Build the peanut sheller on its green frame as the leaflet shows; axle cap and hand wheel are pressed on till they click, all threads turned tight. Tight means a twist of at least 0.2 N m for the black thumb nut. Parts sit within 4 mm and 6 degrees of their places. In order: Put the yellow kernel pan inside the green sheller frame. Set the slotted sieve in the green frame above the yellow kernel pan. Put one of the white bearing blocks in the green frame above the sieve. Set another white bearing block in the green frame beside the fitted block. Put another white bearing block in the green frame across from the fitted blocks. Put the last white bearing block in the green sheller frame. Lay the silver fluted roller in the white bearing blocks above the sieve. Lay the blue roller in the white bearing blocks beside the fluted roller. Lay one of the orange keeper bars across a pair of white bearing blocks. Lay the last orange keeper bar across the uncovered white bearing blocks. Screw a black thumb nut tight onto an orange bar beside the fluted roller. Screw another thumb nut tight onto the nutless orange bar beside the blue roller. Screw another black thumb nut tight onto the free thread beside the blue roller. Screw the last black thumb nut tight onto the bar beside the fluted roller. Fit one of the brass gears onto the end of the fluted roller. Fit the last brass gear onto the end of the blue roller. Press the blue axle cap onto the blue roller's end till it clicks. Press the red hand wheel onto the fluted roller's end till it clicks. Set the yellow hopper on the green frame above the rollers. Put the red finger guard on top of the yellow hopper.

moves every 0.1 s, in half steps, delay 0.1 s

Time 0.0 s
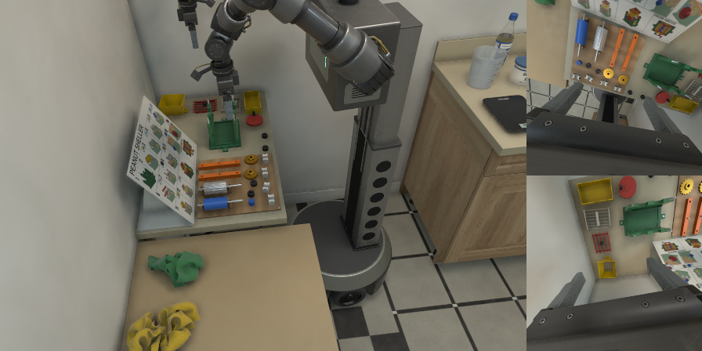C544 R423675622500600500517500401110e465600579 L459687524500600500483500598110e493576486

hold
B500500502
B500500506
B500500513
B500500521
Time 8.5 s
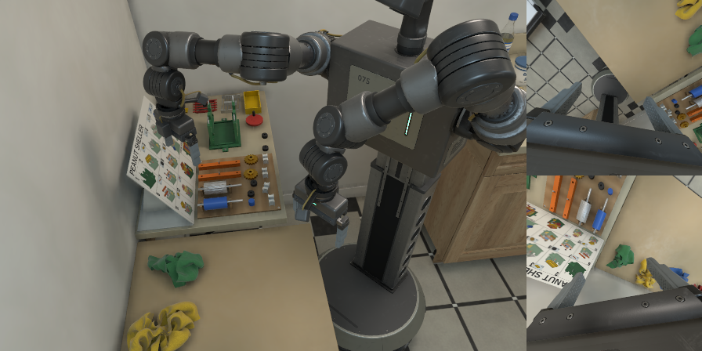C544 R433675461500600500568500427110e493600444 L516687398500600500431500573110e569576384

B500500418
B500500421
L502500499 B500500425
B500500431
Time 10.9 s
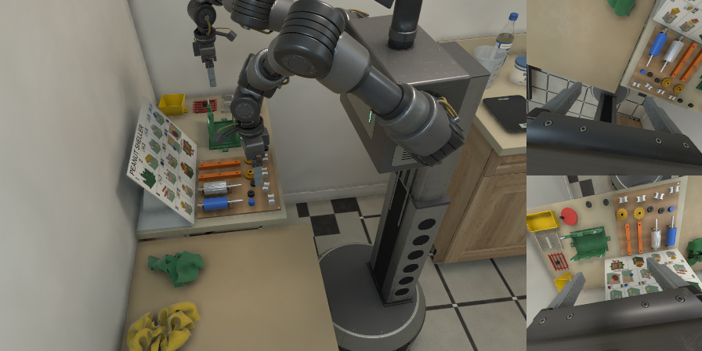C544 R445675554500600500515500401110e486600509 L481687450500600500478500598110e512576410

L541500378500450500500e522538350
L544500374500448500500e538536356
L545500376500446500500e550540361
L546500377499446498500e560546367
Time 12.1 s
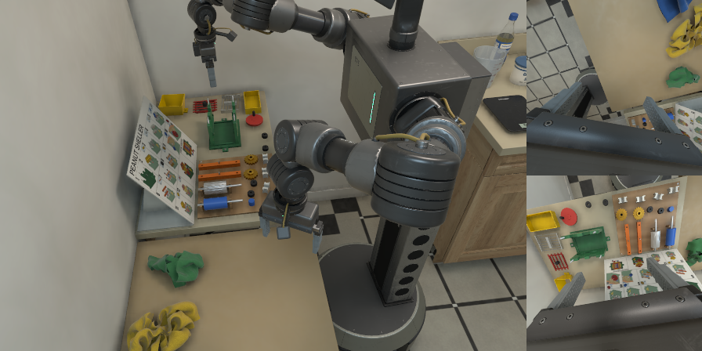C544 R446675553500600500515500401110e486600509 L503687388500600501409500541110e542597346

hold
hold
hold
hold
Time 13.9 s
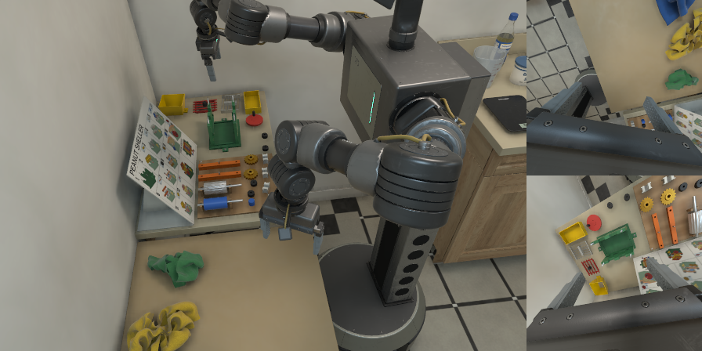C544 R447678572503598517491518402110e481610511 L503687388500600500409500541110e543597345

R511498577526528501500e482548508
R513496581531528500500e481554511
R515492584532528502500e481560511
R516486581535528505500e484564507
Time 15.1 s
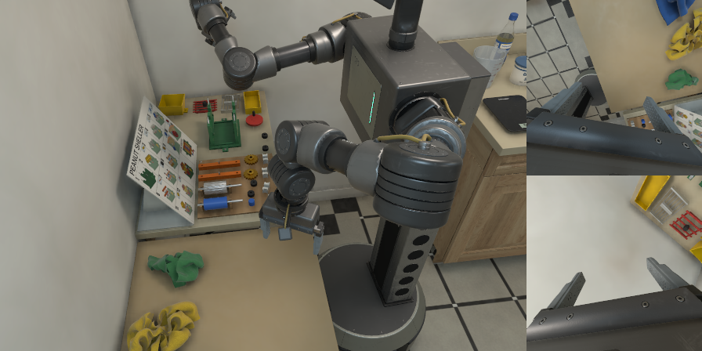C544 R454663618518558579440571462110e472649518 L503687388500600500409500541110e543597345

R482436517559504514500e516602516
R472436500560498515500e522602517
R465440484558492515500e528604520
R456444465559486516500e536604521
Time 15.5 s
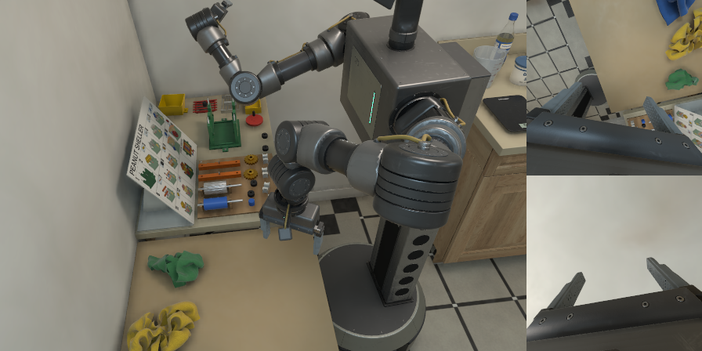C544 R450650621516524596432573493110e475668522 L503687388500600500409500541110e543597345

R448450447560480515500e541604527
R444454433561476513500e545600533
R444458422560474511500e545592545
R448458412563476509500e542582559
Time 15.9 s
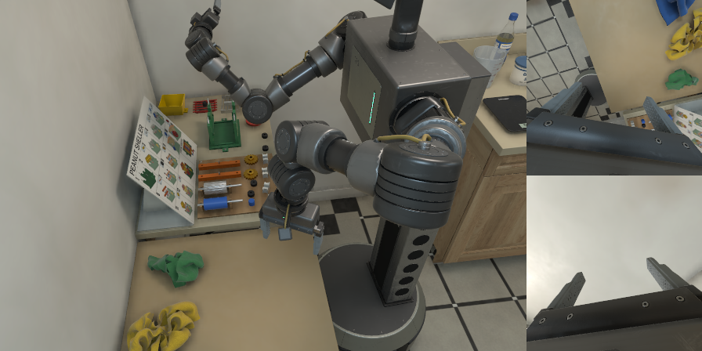C544 R440640609501484599425565511110e483688527 L503687388500600500409500541110e543597345

R452458408567478507500e538570575
R454458404574478507500e535560593
R452460400583474507500e532548616
R447466399590464507500e533536634
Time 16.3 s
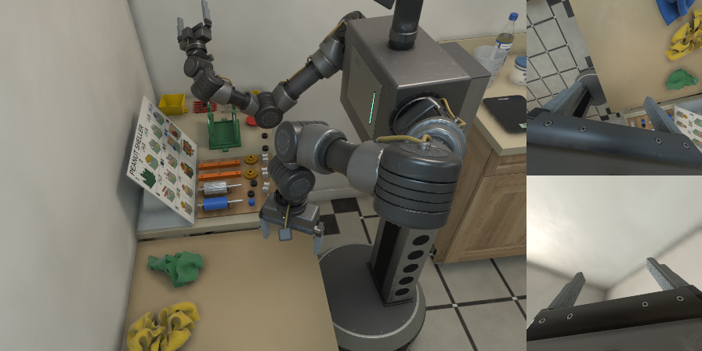C544 R431633593490446584419554524110e490702540 L503687388500600500409500541110e543597345

R438474400591450504500e536522646
R433488403583434495500e538508647
R434502404574426484500e540496642
R446518409565424476500e541486627
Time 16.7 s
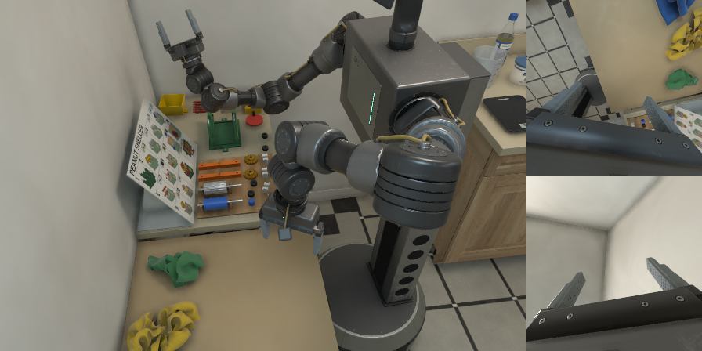C544 R417629570468408525409537519110e497708567 L503687388500600500409500541110e543597345

R459534411558426468500e541480615
R471552412553430459500e539474609
R486570418550434454500e540468602
R502592425550436447500e540460599
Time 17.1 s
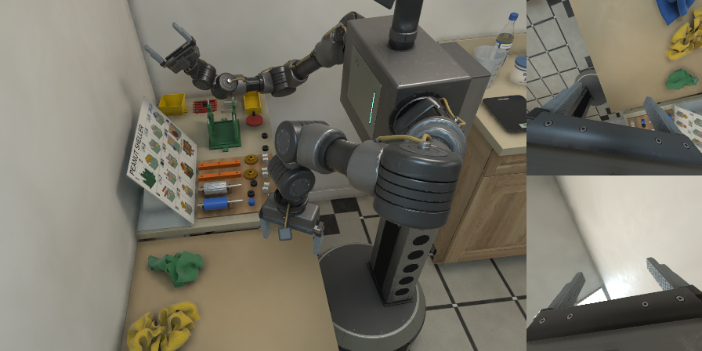C544 R409638551449420469418556491110e505705589 L503687388500600500409500541110e543597345

R520612435550442443500e542454594
R537630445551448437500e540448590
R553644457553452433500e536440584
R570652470557456431500e528430579
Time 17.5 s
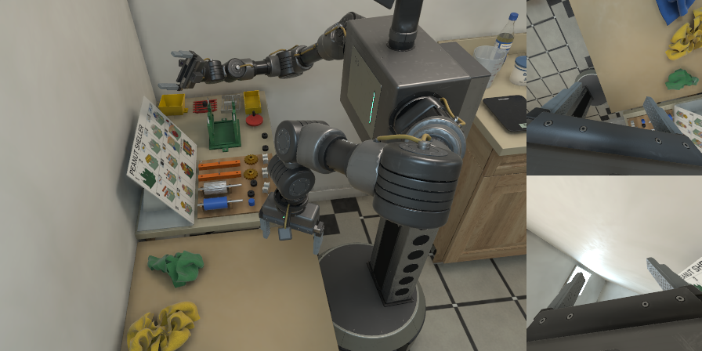C544 R413662538444461427453588488110e513697607 L503687388500600500409500541110e543597345

R585650482562460433500e515418568
R590640491569464440500e496408556
R573602498565470461500e475408536
R546562503555474483500e465416519
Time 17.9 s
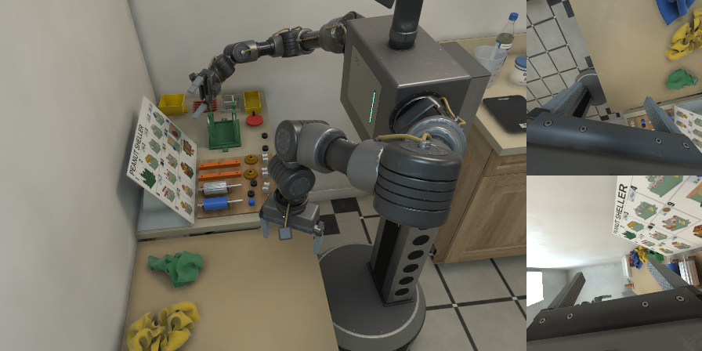C544 R430693534461518410495597522110e517682621 L503687388500600500409500541110e543597345

R526536508547478497500e461424509
R515524514543482502500e465432504
R514522524541484503500e472436503
R511518535540486504500e479436503
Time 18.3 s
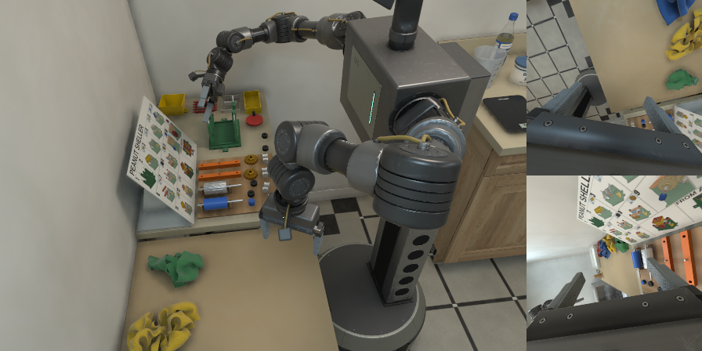C544 R435701536474548416493586551110e511668624 L503687388500600500409500541110e543597345

R511518547539488503500e484436505
R512516556538490501500e490438506
R512514563536492502500e495444508
R513512569535494500500e498444508 L500500500
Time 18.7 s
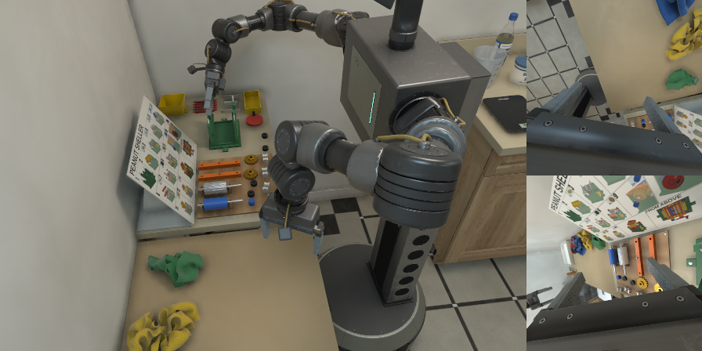C544 R438705546479568430487569571110e507655625 L503687388500600500409500541110e543597345

R513510573534496498500e504446507
R515508577532496499500e508448509
R517504580531498498500e509452511
R521502583528498497500e514460512
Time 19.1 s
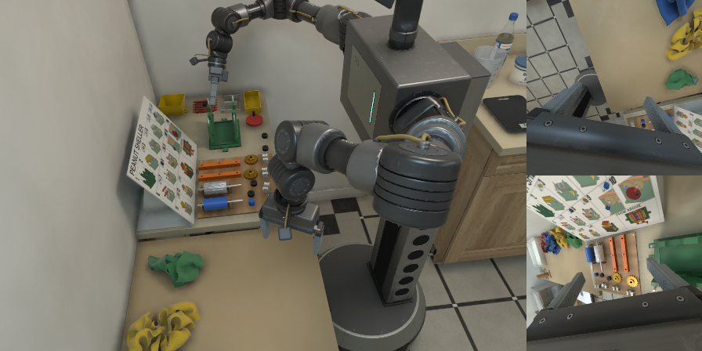C544 R441707561481582447484551584110e508644626 L503687388500600500409500541110e542597345

R521498583528498497500e516458511
R523500582526500496500e518466510
R524498579526502496500e520468509
R527496577523502496500e520468509 Le500494504
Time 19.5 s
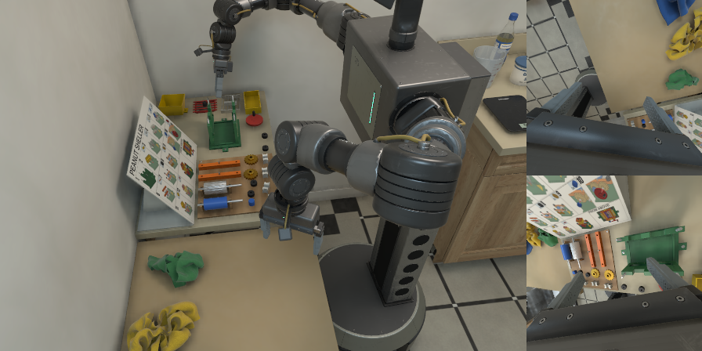C544 R445706578483591463485535592110e512637629 L503687388500600500409500541110e542597345

R529496573522500494500e520470509
R528494571519500493500e516474507
R531498568519502493500e520482509
R532496565518502494500e522484510
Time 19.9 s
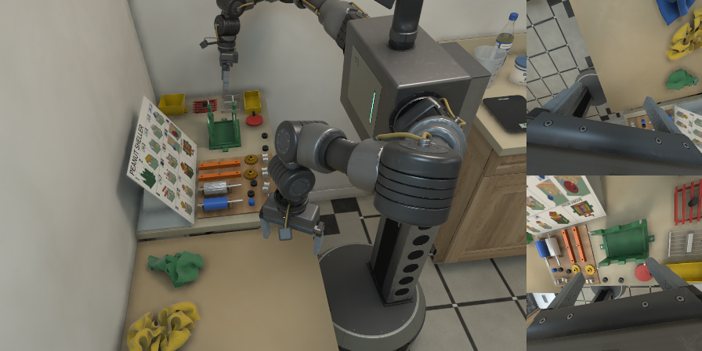C544 R451706593486596476487522597110e516631631 L503687388500600500409500541110e543596346

R533496559515502494500e521484508
R533496555515502494500e517482506
R530496550513502495500e518488508
R530498547512502493500e516492507
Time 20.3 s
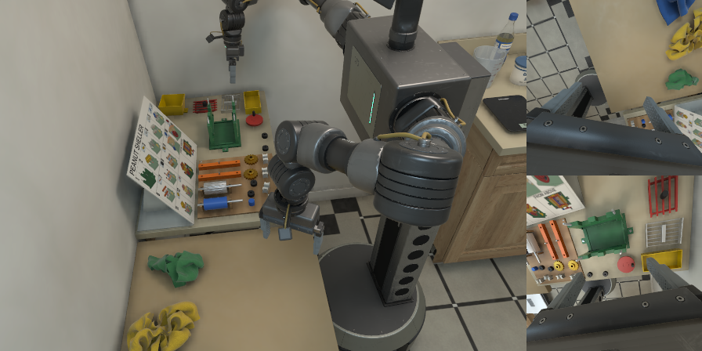C544 R457705604490599487489512599110e520628633 L503687388500600500409500541110e543596346

R530498543509502492500e516494507
R530498538508502493500e515492505
R528498535509502495500e515494505
R526500531509500495500e511492503
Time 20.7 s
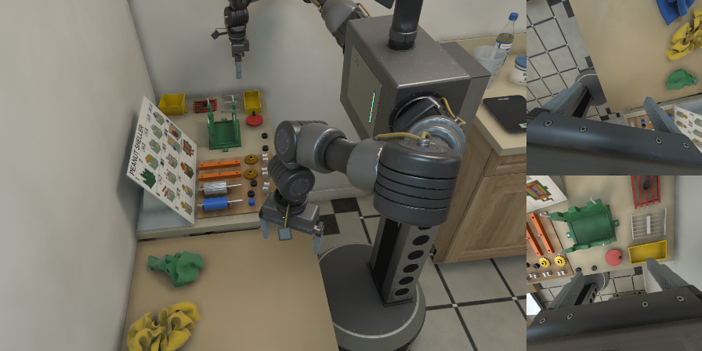C544 R463705612494600492491507599110e524626634 L503687388500600500409500541110e543596346

R523500526507500496500e508494502
R520498523504502495500
R519498521504502495500
R516500519504500495500
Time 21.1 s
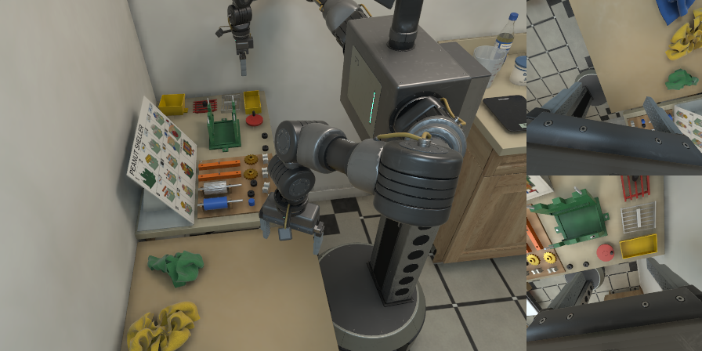C544 R468704618497600497492503600110e527625635 L503687388500600500409500541110e543596346

R514500515e505496501
R512500512503500498500
R510500508
R508500505
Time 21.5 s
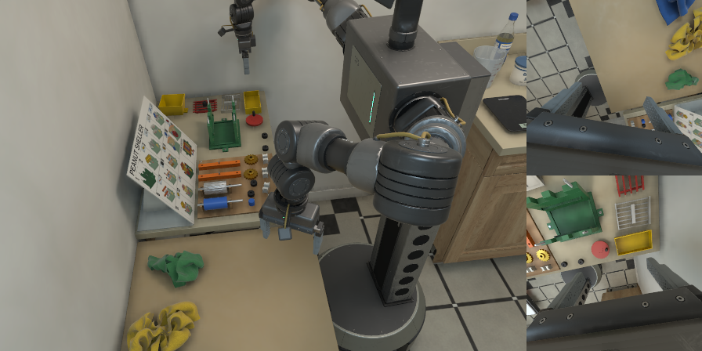C544 R471704621499600500492500600110e528625636 L503687388500600500409500541110e543596346

hold
R501500502
hold
hold
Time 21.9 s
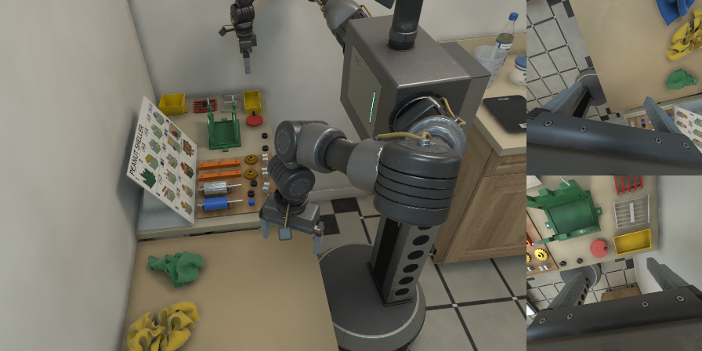C544 R471705622499600500492500600110e529626636 L503687388500600500409500541110e543596346

hold
R502522499502500499460
R502552499502500499460
R500588500499500498460e489538502
R498612501500502500460e487550501
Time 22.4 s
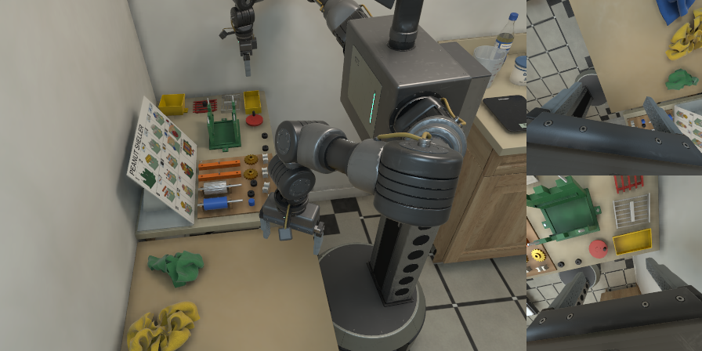C544 R471709622500600500492499600100e528627636 L503687388500600500409500541110e543596346

R501626502500502500460e483554499
R501626502500500500460e480554493 Le502502499
R501612502498500501465e480550493 Le499500498
R500594500499500503500e482542492
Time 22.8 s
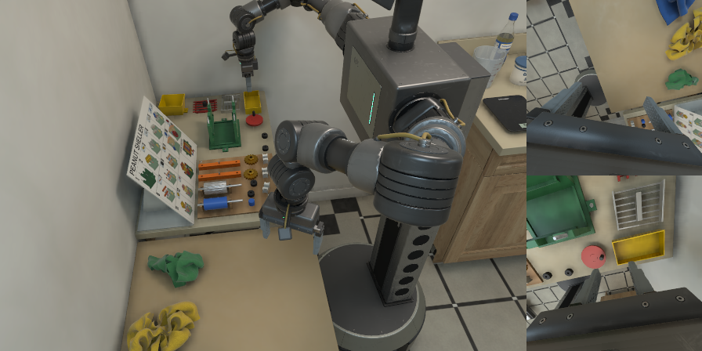C544 R471730622501600500492500600050e524637635 L503687388500600500409500541110e543596346

R499572498
R499552498
R500528500
hold
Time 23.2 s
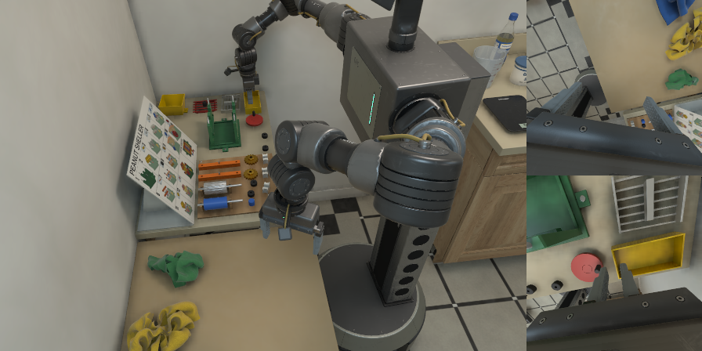C544 R471749622500600500492500600022e520644633 L503687388500600500409500541110e543597345

hold
hold
hold
R501514502
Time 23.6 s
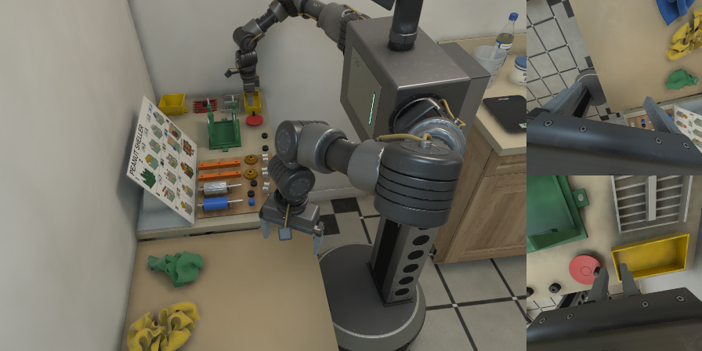C544 R471750622500600500492500600022e519644633 L503687388500600500409500541110e543597345

R501530502e492520495
R503540501
R500538500
R500534500
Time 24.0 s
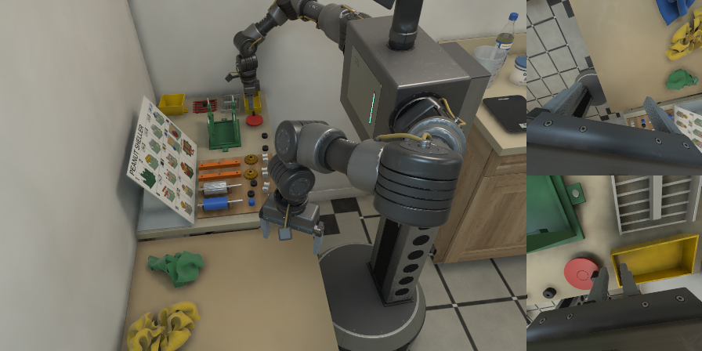C544 R471756622500600500492500600022e518647632 L503687388500600500409500541110e543596345

R500526500
R502514499
R500504500
hold
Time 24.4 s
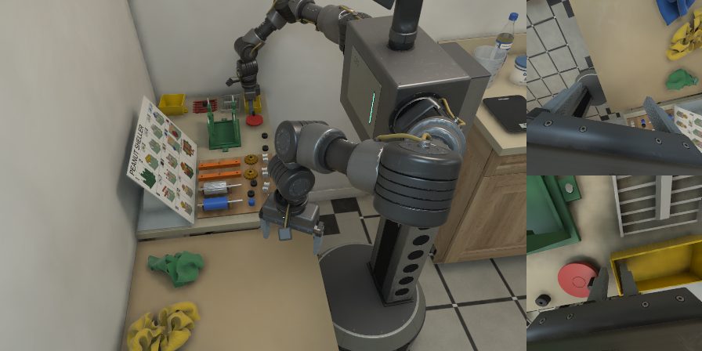C544 R471760622500600500492500600022e516649631 L503687388500600500409500541110e543596345

hold
hold
R500500500500500500478
hold
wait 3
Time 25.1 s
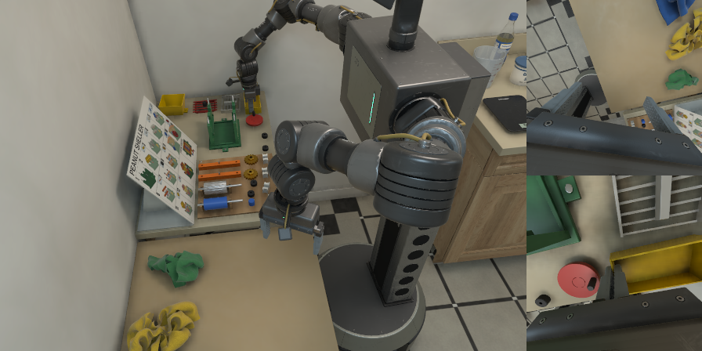C544 R471760622500600500492500600003e516649631 L503687388500600500409500541110e543596345

hold
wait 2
R500472500
R500442500
R500406500
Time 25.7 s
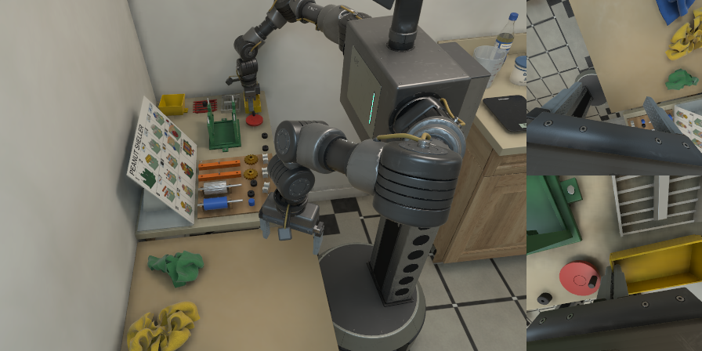C544 R471759622500600500492500600002e517649631 L503687388500600500409500541110e543597345

R502386499
R501370497
R498366492
R485372474
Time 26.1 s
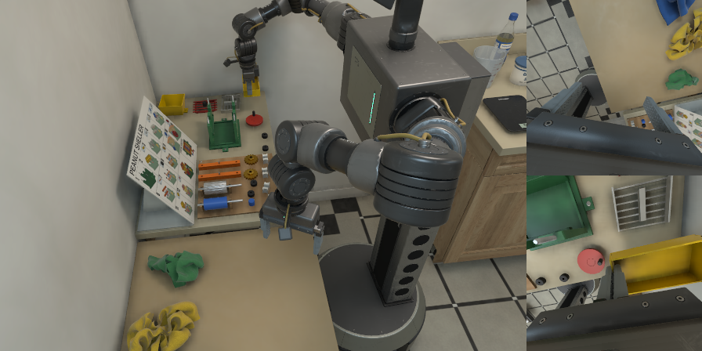C544 R471738622499600500492500600002e525642636 L503687388500600500409500541110e543596345

R472388449e469454486 Le498500501
R454412418501498497500e436440466
R443438396e418432451
R438466383e409444440
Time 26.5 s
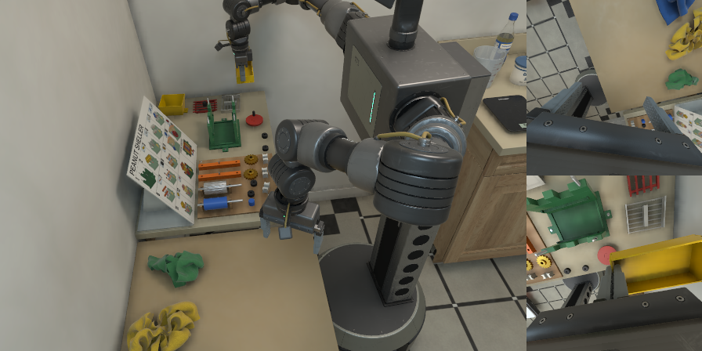C544 R466715613500600500492500600002e521634634 L503687388500600500409500541110e542596345

R437484382e409458433
R437498382
R435504383
R437518386
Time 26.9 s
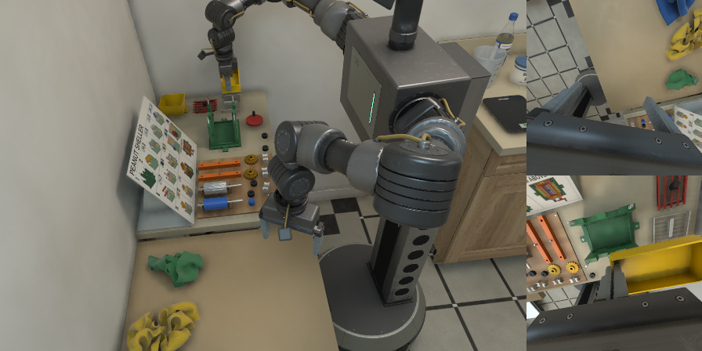C544 R452711587501600500492500600002e502625620 L503687388500600500409500541110e543597345

R445534400
R466558434
R483574468
R498570497
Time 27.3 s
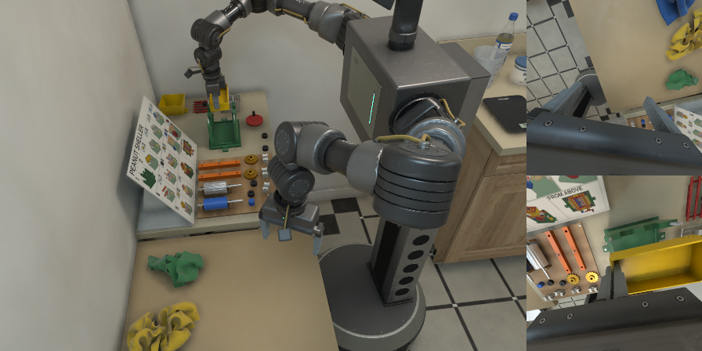C544 R442719569501600500492500600002e487627605 L503687387500600500409500541110e543596345

R503552505
R502528503
hold
hold
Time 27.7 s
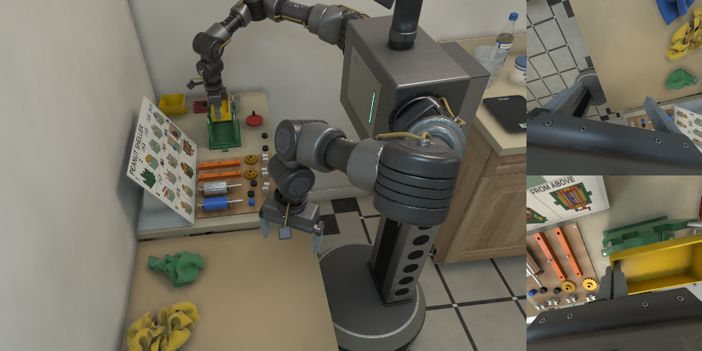C544 R443729569501600499492501600002e485633604 L503687388500600500409500541110e543597345

hold
hold
hold
hold
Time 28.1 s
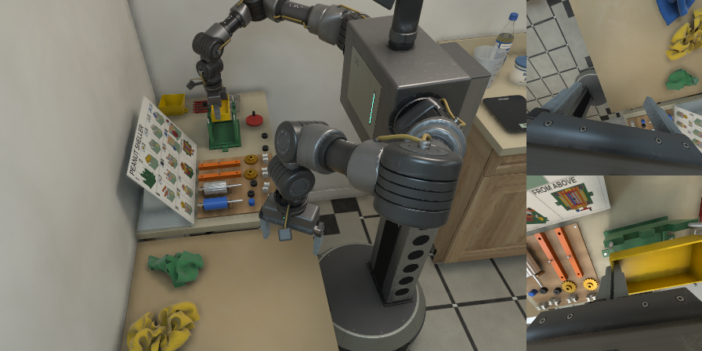C544 R442729569500600500492500600002e485633604 L503687388500600500409500541110e543597345

R502498503
hold
hold
hold
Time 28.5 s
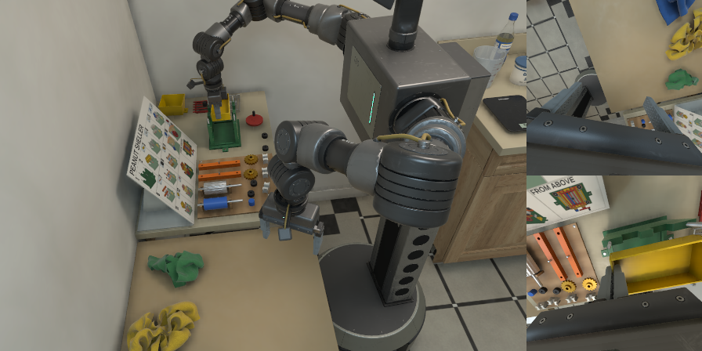C544 R443729569500600500492500600002e486633604 L503687388500600500409500541110e543597345

R500516500503500501500
R500532500
R500550500
R500558500
R501564502
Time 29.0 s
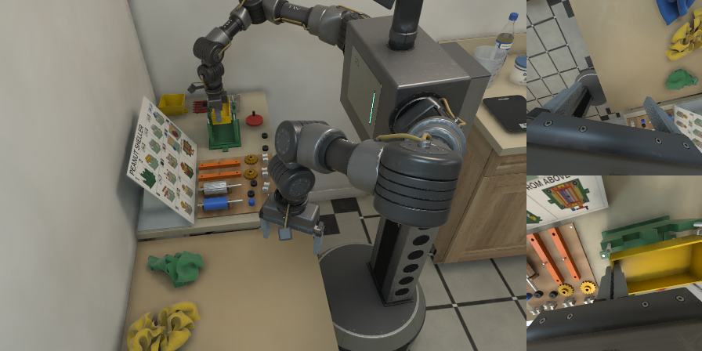C544 R443733569500600501492499600002e484636603 L503687388500600500409500541110e543597345

R501562502
R502562499
R502560499
R500550500
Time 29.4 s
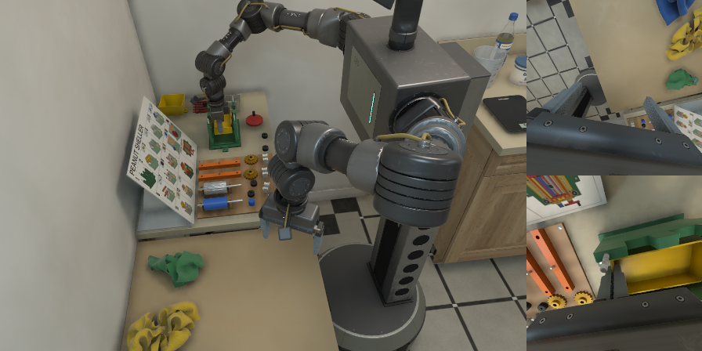C544 R443747570500600501492499600002e483644601 L503687388500600500409500541110e543597345

R500540500
R500530500
R502526499
R500514500
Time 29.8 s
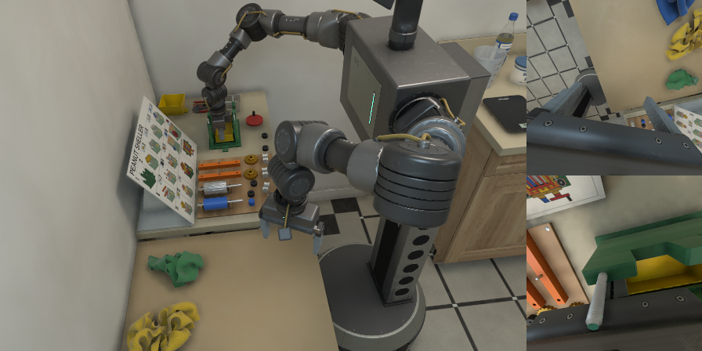C544 R443756570500600501492499600002e482650599 L503687388500600500409500541110e543597345

hold
hold
R501502502500500500514
hold
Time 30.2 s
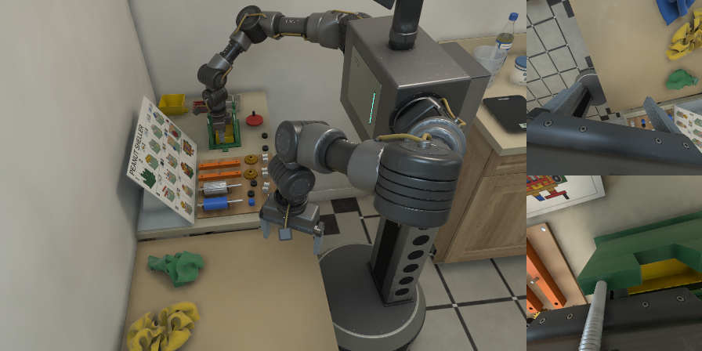C544 R443758569500600501492499600002e482651598 L503687388500600500409500541110e543597345

hold
R500500500
hold
hold
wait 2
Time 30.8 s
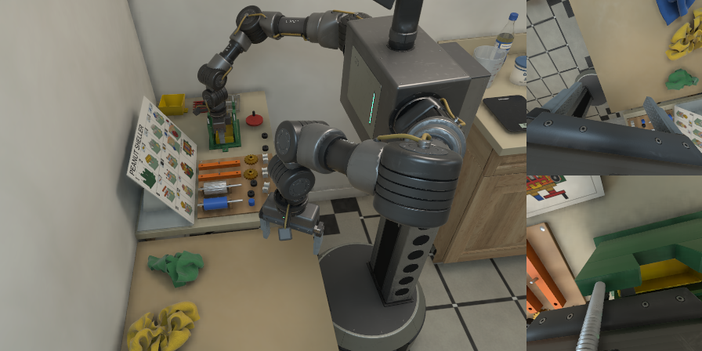C544 R443758570500600501492499600016e482652598 L503687388500600500409500541110e543597345

R499500498
hold
hold
R500498500
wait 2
R500476500500500500514
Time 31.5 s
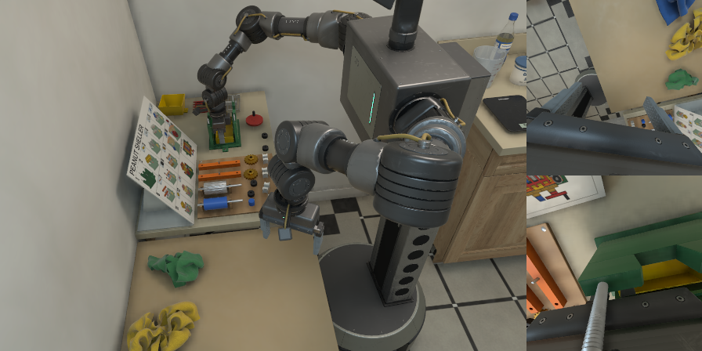C544 R443758569500600501492499600016e482651598 L503687388500600500409500541110e543597345

R500446500
R500414500
R502392499e511432522
R502378503e513420518
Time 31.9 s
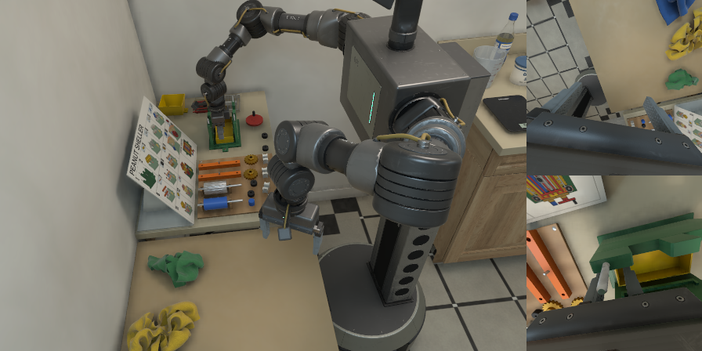C544 R442751569500600501492499600030e483646601 L503687388500600500409500541110e543597345

R501376513e519428524
R503398547e530446535
R504424586499502498500e543462549
R508456616e552478555
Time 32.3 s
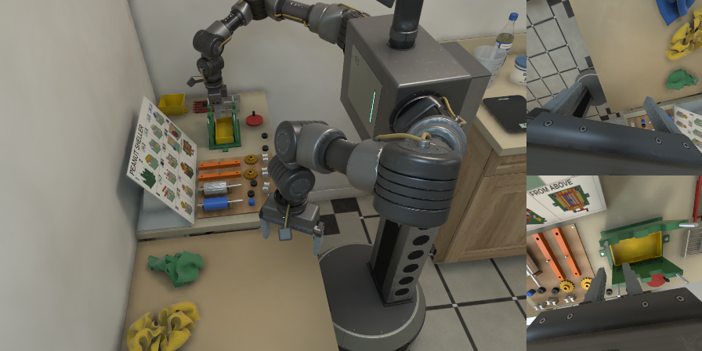C544 R443725573499600501491499600030e487632606 L503687387499600500409499541110e542596345

R508472628500504500500e553488554
R509488632
R508496630500504500500
R506514624
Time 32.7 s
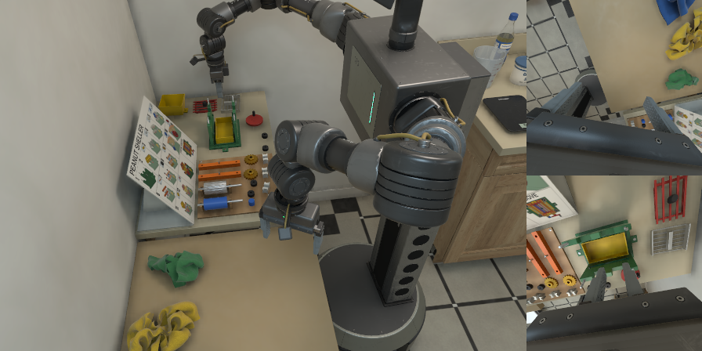C544 R444719594500600500493500600030e498629617 L503687388500600500409500541110e543597345

R507534621502502499500
R507560610502502499500
R505580599
R504594586501502502500
